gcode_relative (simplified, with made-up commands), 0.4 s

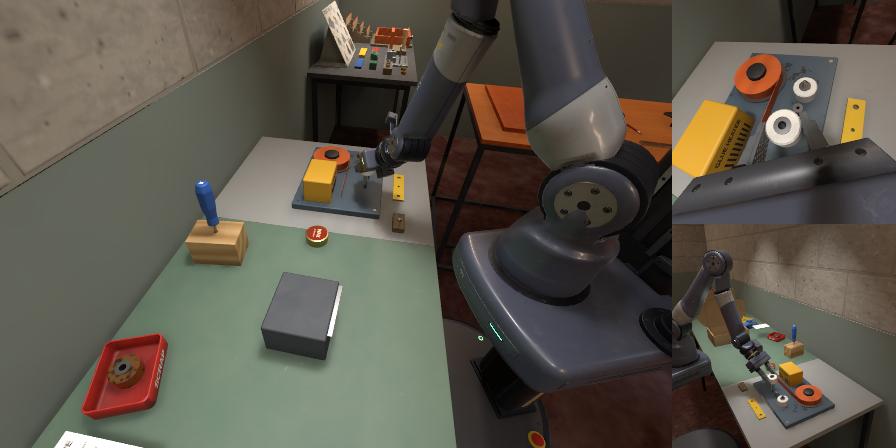R 265 -412 92, 14 -73 -67, -98 -19 0, 45. Base. Camera 485 276 534, -15 -72 -68, -98 17 3

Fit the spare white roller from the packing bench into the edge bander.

G91 G1 X-0.5 Y-1.0 Z-5.8 A0.0 B0.0 C0.0 S39.4
